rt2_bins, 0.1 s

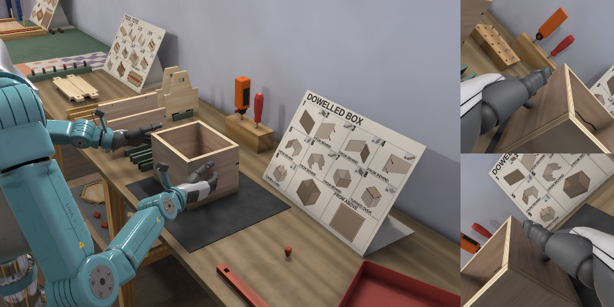R 470 -96 105, 39 91 -12, 87 -41 -27, 10, tips 69 87 87, 28 114 118, 7 110 129. L 473 98 104, 37 -92 -12, -88 -38 27, 9, tips 69 -88 87, 28 -114 118, 7 -109 130. Base. Camera -76 -989 739, 53 70 -48, 80 -60 1

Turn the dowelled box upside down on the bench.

0 128 126 131 127 143 129 216 128 128 128 128 129 127 128 133 126 128 131 132 128 140 127 212 128 128 128 129 127 128 128 118 125 128 128 128
